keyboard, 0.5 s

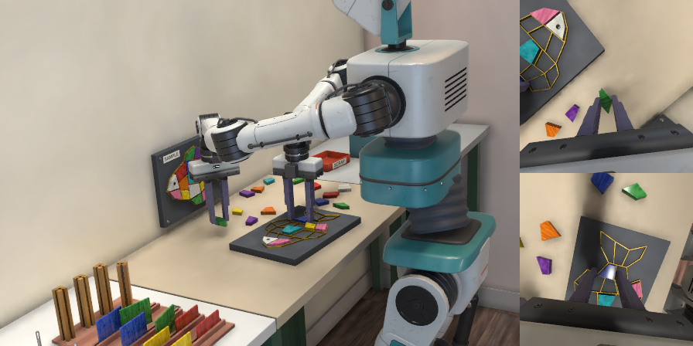R 57 712 1843, 0 100 0, 86 0 -52, 47. L -165 701 1849, 0 100 0, -94 0 -35, 26. Base. Camera 751, -2 30 95, 100 8 0

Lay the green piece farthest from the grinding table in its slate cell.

R> d9 r12 w8 e1 x2 L> d9 r8 e3 x6
